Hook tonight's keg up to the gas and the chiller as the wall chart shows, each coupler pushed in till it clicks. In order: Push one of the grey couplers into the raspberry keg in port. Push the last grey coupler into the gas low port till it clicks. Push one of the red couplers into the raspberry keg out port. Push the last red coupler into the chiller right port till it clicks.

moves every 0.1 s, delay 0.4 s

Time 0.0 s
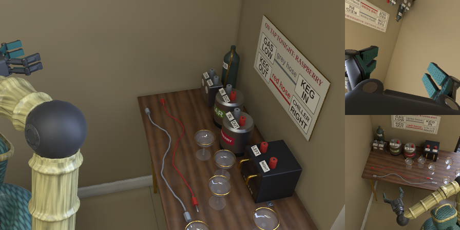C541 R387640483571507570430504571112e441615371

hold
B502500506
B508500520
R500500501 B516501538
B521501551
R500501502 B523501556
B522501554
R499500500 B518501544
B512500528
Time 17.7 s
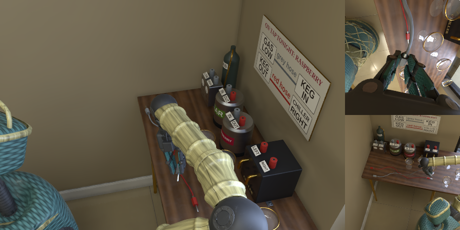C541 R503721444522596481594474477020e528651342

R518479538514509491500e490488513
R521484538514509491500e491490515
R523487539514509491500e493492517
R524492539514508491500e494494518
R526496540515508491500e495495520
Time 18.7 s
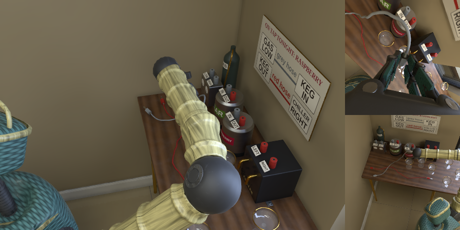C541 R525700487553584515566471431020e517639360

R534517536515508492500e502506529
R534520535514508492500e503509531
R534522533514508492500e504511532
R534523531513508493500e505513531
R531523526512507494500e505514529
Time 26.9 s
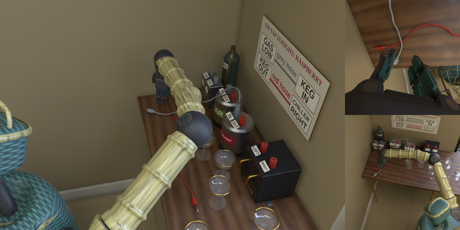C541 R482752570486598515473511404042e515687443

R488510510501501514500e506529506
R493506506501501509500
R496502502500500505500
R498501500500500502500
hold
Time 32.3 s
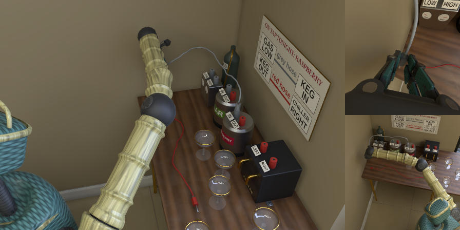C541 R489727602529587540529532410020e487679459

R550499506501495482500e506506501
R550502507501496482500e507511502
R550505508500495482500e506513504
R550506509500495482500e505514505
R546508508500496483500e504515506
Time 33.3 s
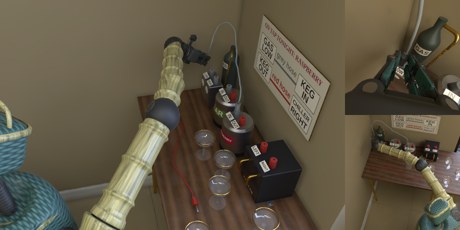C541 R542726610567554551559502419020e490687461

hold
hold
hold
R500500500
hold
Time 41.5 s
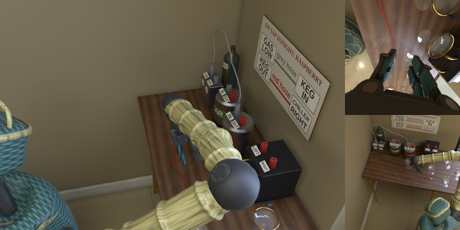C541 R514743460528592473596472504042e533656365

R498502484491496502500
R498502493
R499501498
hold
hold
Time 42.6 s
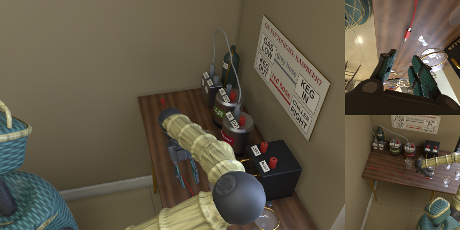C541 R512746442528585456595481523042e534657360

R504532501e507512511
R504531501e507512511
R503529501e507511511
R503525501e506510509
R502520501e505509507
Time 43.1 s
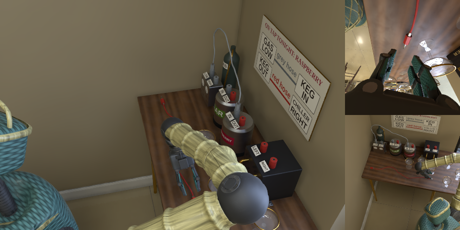C541 R514760441527585455596481522042e538663365

R501515500500500502500e505509504
R499512500499500504500e506509501
R497508499498500508500
R495505499498500511500
R495505500498500510500
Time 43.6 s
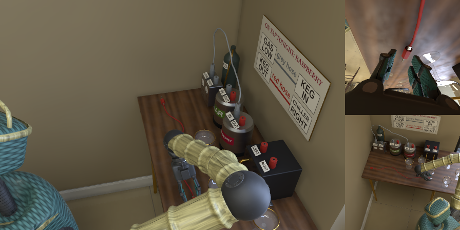C541 R516775442526585455596482522042e541669369

R496505501498500508500
R497504501
hold
hold
hold
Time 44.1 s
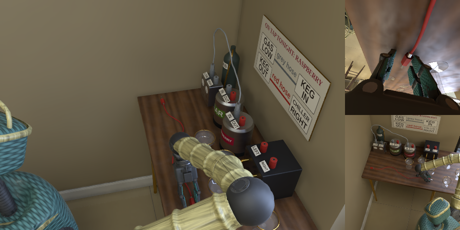C541 R514778441513586451597499523041e544674368

hold
R498503500500500501490
R498503500500500501490
R499503500500500501490
R499503500500500500467
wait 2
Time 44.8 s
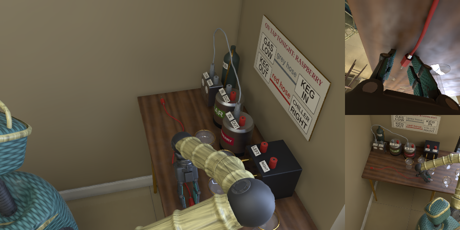C541 R514778442512587451597500523032e544674368

R501503500
hold
hold
hold
R501493500
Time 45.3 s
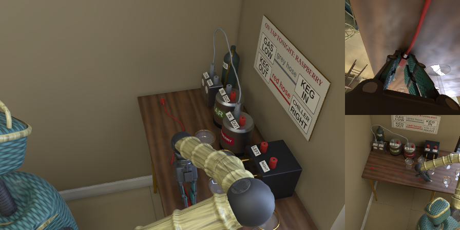C541 R513778442511587451597500523021e544674369

R500482501501500500500e498494491
R494467506504502498500e495488487
R488456512508504496500e490481486
R485450517510506496500e487477486
R486449518511506496500e485476487
R488450520512507495500e485477488
R489450523513507495500e485478490
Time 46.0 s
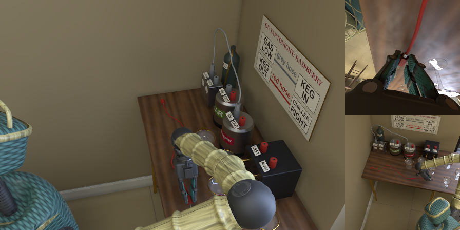C541 R512768443512589455598497520021e542669364

R491450525514508495500e484479492
R494451526514508494500e484480493
R497454527515509493500e484482495
R500457529516510493500e484482496
R503461529515509494500e486484498
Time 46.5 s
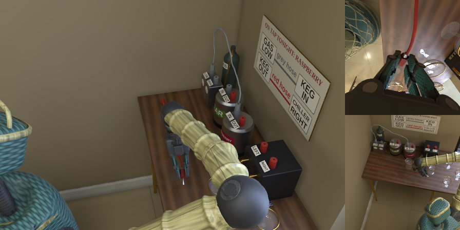C541 R505740455516595475599485506021e533656358

R506465530515509494500e488486500
R510470529515510493500e489489501
R513475529516510493500e490491501
R517479528516510493500e492492502
R520483528515511493500e493493504
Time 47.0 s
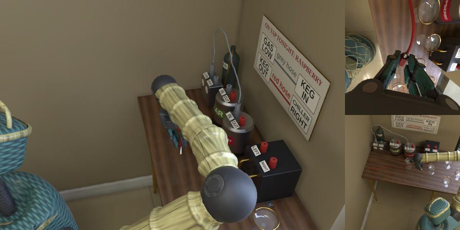C541 R505717470525597498595475483021e525647357

R522488527515511493500e494495505
R525492527515511493500e496496505
R528495525515511493500e498497506
R531499524515511493500e499499507
R534504523515511493500e500501507
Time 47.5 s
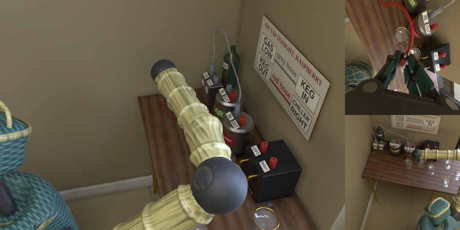C541 R515704487540590519585472455021e521643359

R536507521515511493500e502503508
R539510519515511493500e504504510
R541513518515511493500e505506512
R544517516515512493500e507508513
R545520514514512494500e509511514
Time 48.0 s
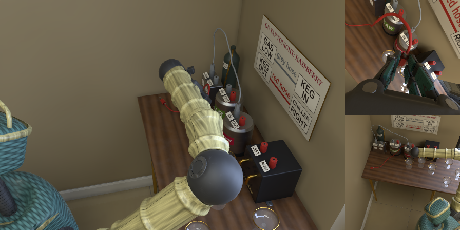C541 R531703499554578531571478433021e520642364

R546522511513512494500e510513515
R544522509512511494500e511514514
R534519506510508495500
R524514503507505497500
R512507500
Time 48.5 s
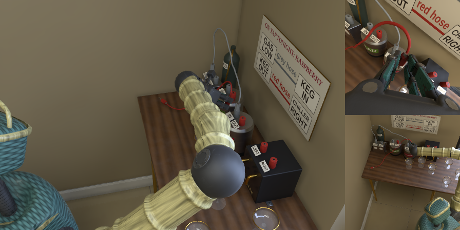C541 R554711508569562536552491415021e524647371

R503503499501501499500
hold
hold
R500500500
hold
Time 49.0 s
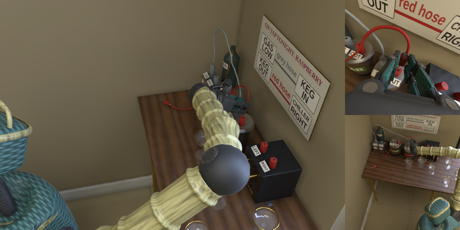C541 R568718511577553536543500410021e527651375

hold
hold
hold
R500505500
R501510500
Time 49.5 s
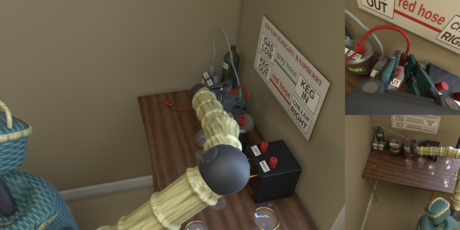C541 R568718511577553536542500409021e527651375

R501510500
R500506500
R499504500
R499505500
R500505500
R500505500
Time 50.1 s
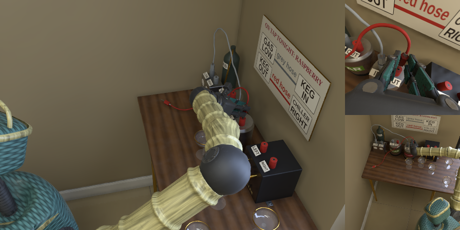C541 R568722511577553536542500409021e528652376

hold
hold
hold
R500504500
R500508500
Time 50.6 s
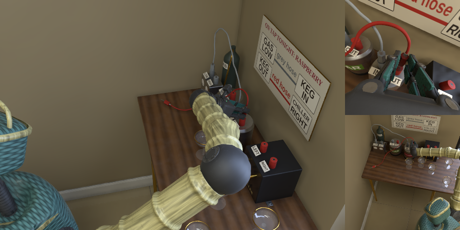C541 R568725511577553536542500409020e528653376

R500512500
R501515500
R501517500e506508503
R502519500
R503519500
R503517500
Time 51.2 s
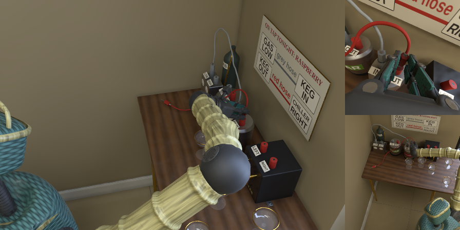C541 R567727511578551537543500409020e529653377

R503515501
R503515500
hold
hold
R503513500
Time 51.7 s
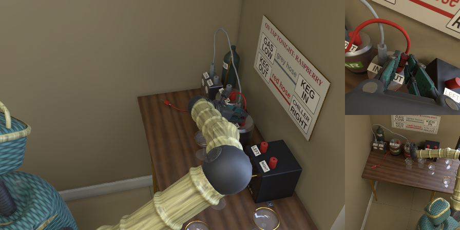C541 R567730511578550537543500410021e530655378

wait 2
R503510500
R503507500
R503502500
R503498500
R503497500
hold
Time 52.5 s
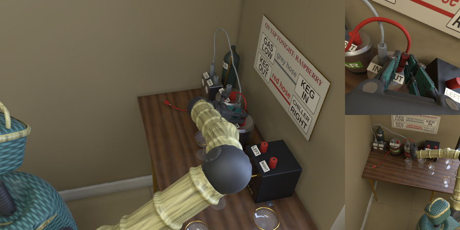C541 R567731511578551537543500410020e530655378

hold
hold
R502498500500501500521
hold
hold
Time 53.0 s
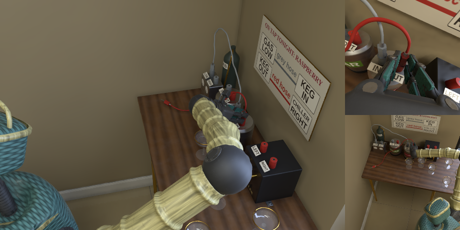C541 R568731511577553536543500410020e530655378

hold
hold
hold
hold
R490500496
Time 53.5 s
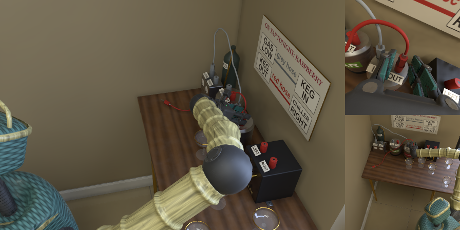C541 R568730510577553535542500409042e530654378

R480500493501500500500
R471499494502503503500e497496498
R465501499504506507500
R464504509505508511500
R464505519505510514500
R464506528505511515500e493503533
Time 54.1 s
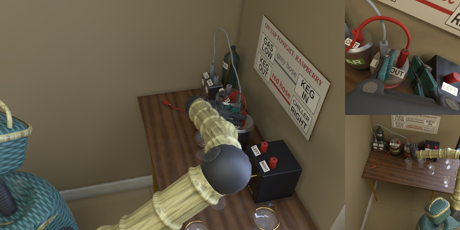C541 R559730508576555535539503408042e529653377

R466508533505511515500e495507535
R468510536505510516500e495509537
R469509538505509516500e494511538
R470509540505509516500e494514537
R471511540505509517500e494517537
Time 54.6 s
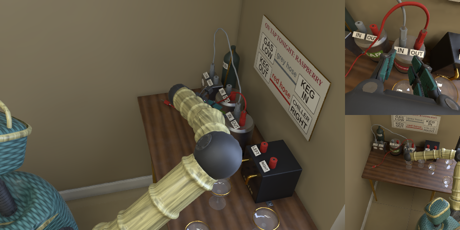C541 R541733519567569528520519404042e525653391

R473511540504509517500e495519536
R474511540504509516500e495520536
R475512540504509516500e495522535
R476512540504508517500e496524533
R478512538504508517500e496525530
